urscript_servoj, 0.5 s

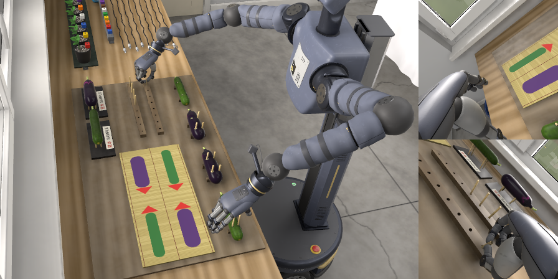R joints 59 50 -73 56 114 -41 -51, 652 -372 795, 7 10 -99, 81 57 11, 0, tips 18 36 106, 19 54 108, 7 44 70, -10 40 63, -22 39 57. L joints 7 122 -35 116 79 -22 47, 430 510 973, 0 0 -100, -97 -22 0, 96, tips 15 12 123, 21 -106 124, 4 -106 125, -13 -107 122, -28 -104 102. Torso joints 679. Base. Camera 653 1295 2042, -13 -71 -69, -99 12 6
servoj([1.0295, 0.8787, -1.2669, 0.9744, 1.9830, -0.7151, -0.8850]) # right
rq_move(255) # right
set_thumb([0.018, 0.036, 0.106]) # right
set_index([0.019, 0.054, 0.108]) # right
set_middle([0.007, 0.044, 0.070]) # right
set_ring([-0.010, 0.040, 0.063]) # right
set_little([-0.022, 0.039, 0.057]) # right
servoj([0.1149, 2.1207, -0.6181, 2.0170, 1.3736, -0.3878, 0.8119]) # left
rq_move(0) # left
set_thumb([0.015, 0.012, 0.123]) # left
set_index([0.021, -0.106, 0.124]) # left
set_middle([0.004, -0.106, 0.125]) # left
set_ring([-0.013, -0.107, 0.122]) # left
set_little([-0.028, -0.104, 0.102]) # left
set_torso([0.679])
set_base([0.000, 0.000, 0.0000])

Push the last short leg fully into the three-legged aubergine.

servoj([1.0629, 0.9223, -1.2729, 1.0494, 1.9502, -0.7364, -0.8208]) # right
set_thumb([0.018, 0.037, 0.105]) # right
set_index([0.019, 0.052, 0.107]) # right
set_middle([0.007, 0.044, 0.069]) # right
set_ring([-0.010, 0.041, 0.062]) # right
set_little([-0.021, 0.040, 0.056]) # right
servoj([0.1158, 2.1213, -0.6191, 2.0176, 1.3732, -0.3872, 0.8123]) # left
set_base([0.000, 0.000, 0.0001])
